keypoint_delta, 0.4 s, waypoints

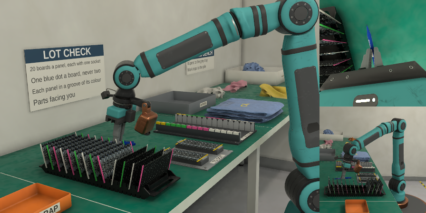R -151 350 1162, -19 98 8, 44 1 90, 9. Camera 407, -1 20 98, 100 3 0

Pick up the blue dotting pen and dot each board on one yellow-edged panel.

R530457505582499447580501427
